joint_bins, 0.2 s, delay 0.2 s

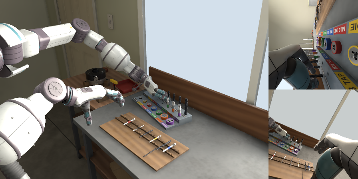R joints 93 34 -73 126 -134 53 -134, 578 162 282, 12 38 -92, 58 72 37, 119, tips 21 -14 152, 30 130 154, 6 130 154. L joints 101 89 -117 82 43 33 -21, 654 740 70, 81 30 -51, -45 87 -19, 7, tips 21 -38 153, 24 -75 155, 9 -56 81. Torso joints 475. Base. Camera 1068 -556 790, -40 81 -44, 91 42 -5

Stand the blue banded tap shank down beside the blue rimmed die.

128 128 128 129 128 128 128 255 128 128 128 128 128 128 128 128 128 129 138 133 142 119 123 134 12 128 127 129 128 130 128 127 127 131 128 128 128 128
